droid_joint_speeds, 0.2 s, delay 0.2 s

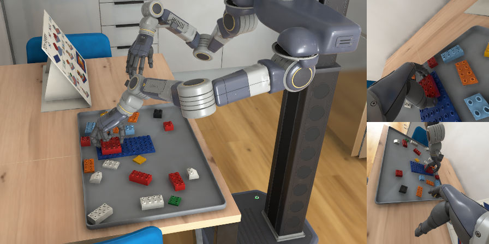R joints 71 51 -53 103 79 -100 -38, 420 -291 141, 0 0 -100, 58 82 0, 96, tips 15 -12 123, 21 106 124, 4 106 125, -13 107 122, -28 104 102. L joints 8 84 -107 71 50 -60 82, 592 -14 28, 1 0 -100, -100 0 -1, 58, tips 15 -8 124, 23 -81 125, 6 -81 125, -10 -43 56, -22 -42 50. Torso joints 496. Base. Camera 664 1242 907, -21 -81 -54, -97 24 2

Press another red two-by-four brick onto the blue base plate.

[0.02, -0.01, 0.00, 0.03, 0.01, -0.01, 0.01, 0.00, 0.000, 0.000, 0.000, 0.000, 0.000, 0.000, 0.000, 0.000, 0.000, 0.000, 0.000, 0.000, 0.000, 0.000, 0.000, 0.05, 0.11, 0.10, 0.12, 0.08, -0.12, -0.06, 0.54, -0.008, 0.124, 0.014, 0.003, -0.050, 0.008, 0.002, -0.050, 0.011, 0.000, 0.000, 0.000, 0.000, 0.000, 0.000, 0.000, 0.000, 0.000, 0.00]
